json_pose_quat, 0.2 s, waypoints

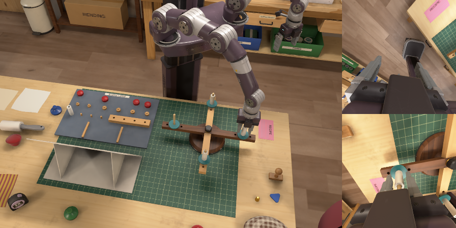R 535 -11 127, -1 -1 -100, -58 -82 1, 38. L 285 346 313, 0 0 -100, 0 -100 0, 94. Base. Camera 1168 -665 1311, -57 25 -78, 42 91 -1
{"right": {"position": [0.535, -0.011, 0.127], "rotation": [0.005, 0.953, -0.303, -0.004], "gripper": 0.038}, "left": {"position": [0.285, 0.346, 0.313], "rotation": [0.000, 1.000, 0.000, -0.001], "gripper": 0.094}, "base": [0.000, 0.000, 0.000]}

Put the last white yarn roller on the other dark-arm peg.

{"right": {"position": [0.535, -0.010, 0.137]}}
